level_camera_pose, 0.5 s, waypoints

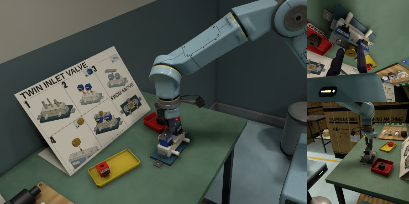R 5 502 632, 0 100 0, 25 0 -97, 35. Base. Camera 603, -6 53 84, 99 11 0
R501626408500600500525500403035 B500500500

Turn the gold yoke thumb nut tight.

R504626411500600500598500478035
